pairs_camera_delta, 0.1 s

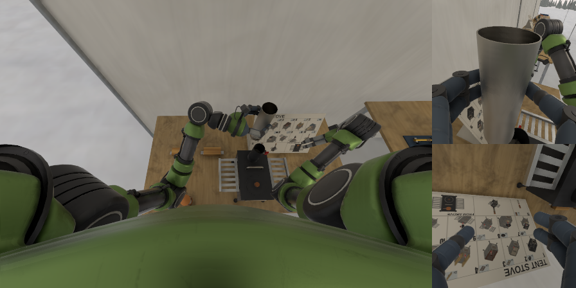R 481 -4 729, -38 29 88, -89 14 -43, 76, tips 0 -47 145, 12 46 147, -12 46 147. L 178 -91 535, 92 -21 34, 34 86 -38, 47, tips 0 32 144, 12 -32 146, -12 -32 146. Base. Head 0 66. Camera 969, 0 -41 -91

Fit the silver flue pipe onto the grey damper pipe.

R: position x=+0 y=+0 z=+0 grip=+1 thumb thumb_x=+0 thumb_y=+0 thumb_z=+0 index index_x=+0 index_y=+0 index_z=+0 middle middle_x=+0 middle_y=+1 middle_z=+0 | L: position x=+22 y=+36 z=-16 rotation rx=+0.0 ry=+0.3 rz=-1.1 grip=-14 thumb thumb_x=+0 thumb_y=-31 thumb_z=-11 index index_x=+0 index_y=+25 index_z=-8 middle middle_x=+0 middle_y=+26 middle_z=-7 | base forward=+0 left=+0 turn_left=+0.0
